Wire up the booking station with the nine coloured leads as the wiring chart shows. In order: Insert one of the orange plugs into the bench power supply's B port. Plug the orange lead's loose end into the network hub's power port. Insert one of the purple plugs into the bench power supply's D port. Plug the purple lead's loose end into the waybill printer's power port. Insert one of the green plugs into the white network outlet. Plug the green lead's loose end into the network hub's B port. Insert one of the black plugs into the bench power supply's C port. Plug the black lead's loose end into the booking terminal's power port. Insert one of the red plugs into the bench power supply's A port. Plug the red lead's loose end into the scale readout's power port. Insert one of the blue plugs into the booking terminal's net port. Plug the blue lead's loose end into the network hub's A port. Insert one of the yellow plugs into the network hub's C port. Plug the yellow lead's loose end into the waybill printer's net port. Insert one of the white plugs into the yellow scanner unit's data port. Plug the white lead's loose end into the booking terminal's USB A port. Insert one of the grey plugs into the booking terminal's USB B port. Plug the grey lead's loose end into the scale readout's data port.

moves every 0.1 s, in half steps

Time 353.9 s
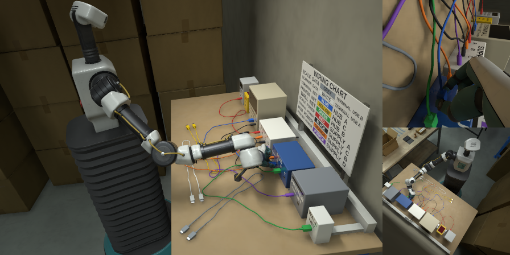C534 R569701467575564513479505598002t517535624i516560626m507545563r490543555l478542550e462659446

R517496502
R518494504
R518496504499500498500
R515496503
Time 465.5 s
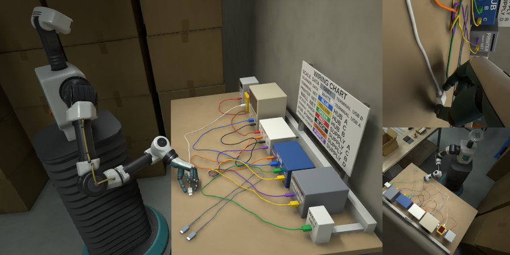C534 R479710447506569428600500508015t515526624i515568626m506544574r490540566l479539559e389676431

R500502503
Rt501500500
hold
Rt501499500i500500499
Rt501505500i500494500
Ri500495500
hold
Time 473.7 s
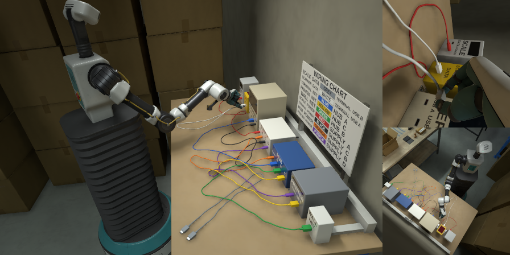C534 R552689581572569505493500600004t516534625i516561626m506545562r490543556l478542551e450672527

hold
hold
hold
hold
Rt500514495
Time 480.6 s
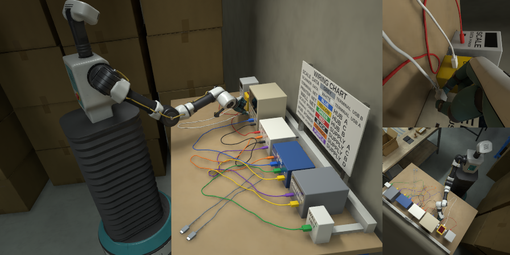C534 R561702583571571506494498600003t516534624i516559626m507545563r490543556l478542551e455666531

R502492499t504536482i507466481
R502492499
R504490499500498500500
R506492498
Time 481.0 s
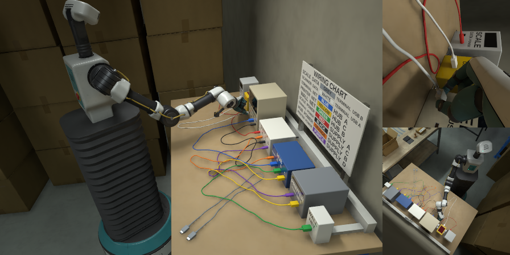C534 R561702583570571506493498600003t516534624i516559626m507545563r490543556l478542551e456666531

R509492498t503535482
R512494498500498497500
R514492499
R516492498
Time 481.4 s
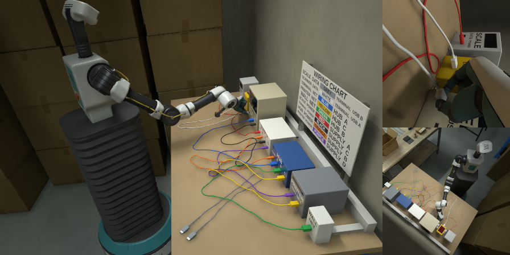C534 R561702583570571507492498600002t517535624i516560626m507545563r490543556l478542551e457665531

R517492499
R517494499
R517494499t500534484i507464481
R517494499
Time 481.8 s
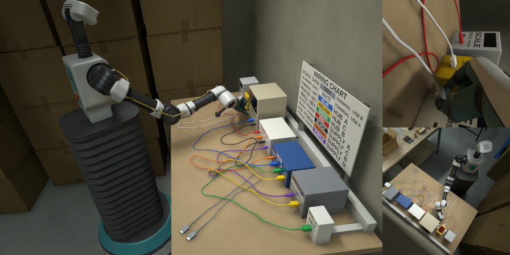C534 R562701583570571507491498600002t518536624i516560626m507545563r490543556l478542551e458664531

Rt501534483
R514496499
R502496499
R493496498499502498500
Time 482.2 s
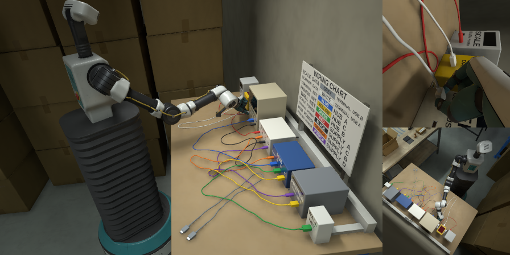C534 R562701583570571507492498600002t518535624i516560626m507545563r490543556l478542551e458664531

R492496499
hold
Rt502528488i505470486m500500499
Rt502520493i504477491r500501499
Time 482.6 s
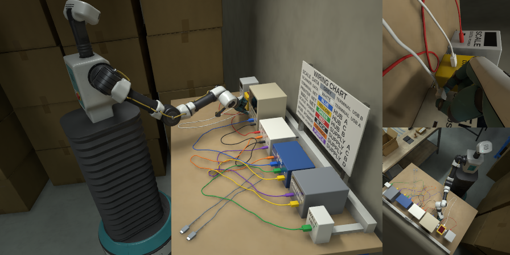C534 R562701583570571507492498600002t517535624i516561626m507545563r490543556l478542551e457666531

Ri504478491
Rt501511497i500488496
R494498502500500500500t499501499i493500499m500500501r500499500
Rt500499499i494503499
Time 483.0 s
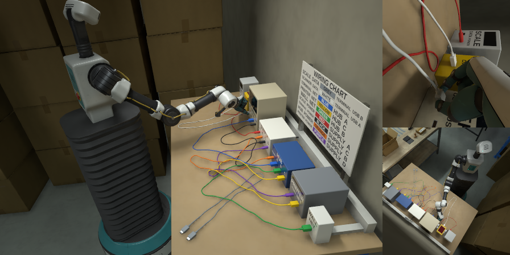C534 R562701583571571507493498600004t516533625i518561626m507545562r490544555l478542551e456666531

Rt501497499i498504500
Rt501494500i499507500m500500502r500499502l500499501
Rt499493500i499505500m500501504r500499503l500499503
R497496500t499496500i499502499m500500505r500498507l501498506
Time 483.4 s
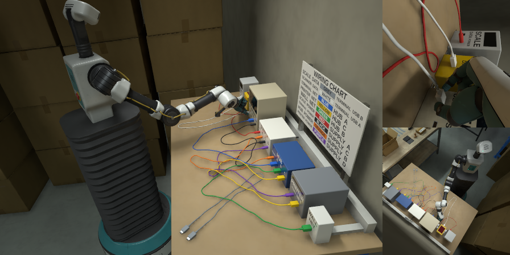C534 R562701583571571507493498600013t516528624i516567626m507545565r490542557l478541552e456666531

Rt499499500m500499505r500500505
Ri500499500r500499503l500499502
Rm500498505r500500502l500500502
Rr500500502
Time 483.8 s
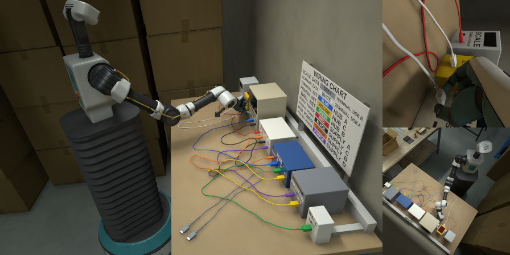C534 R562701583571571507492498600014t516527624i515567626m507544570r490541562l478539556e456666531

Rr500500502
Rm499501502r500500502l500500502
R496492501t500499501i500501500
R490476500r500500502
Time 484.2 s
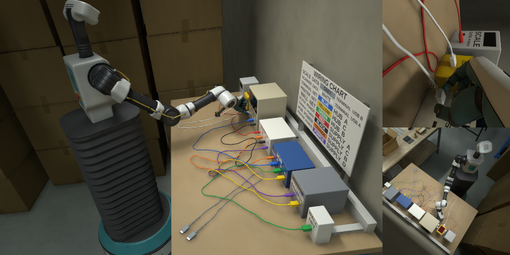C534 R562701583571571507493498600015t515526625i515568626m506544574r490541565l478539559e456666531

R483456495500502500500m500500501r500499501l501500501
R473448473500510500500
R468454446500518500500
R473470417499528498500
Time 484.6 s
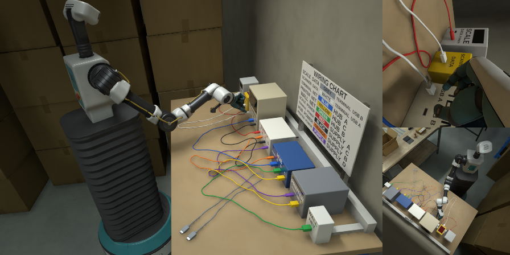C534 R557692575571571501501498600015t515526625i515568626m506543574r490540566l479539560e452671526

R482482397499536498500
R490494385500540500500
R495498384500542500500
R496500383499542498500
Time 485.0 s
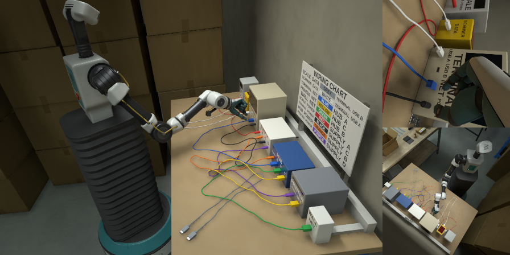C534 R555691551568570481529498596015t515526625i515568626m506543574r490540566l479539560e446676512

R495502384499542498500
R495502384499542498500
R496500383500542500500
R498500384498542501500
